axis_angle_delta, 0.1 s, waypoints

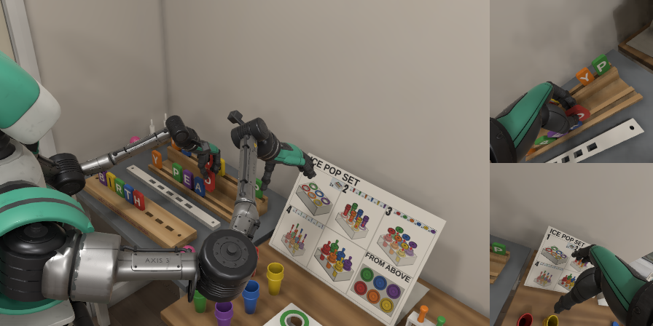R 622 -52 309, 13 11 -99, 99 -4 12, 96, tips 15 -12 123, 21 106 124, 4 106 125, -13 107 122, -28 104 102. L 595 291 129, 0 0 -100, -97 -23 1, 7, tips 15 -35 124, 24 -57 125, 6 -58 125, -9 -40 59, -21 -40 54. Base. Camera -9 -835 993, 46 70 -54, 84 -53 2

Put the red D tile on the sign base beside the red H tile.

right position: 0.0 -0.1 0.0
left position: -13.4 2.3 2.4; rotation: -0.08 0.32 0.94 0.5; gripper: 0.0; thumb: 0.1 -1.3 -0.4; index: -0.2 0.7 -0.2; middle: -0.1 0.6 -0.3; ring: 0.0 -0.1 -0.2; little: 0.0 -0.2 -0.3
base: 0.0 0.0 0.0
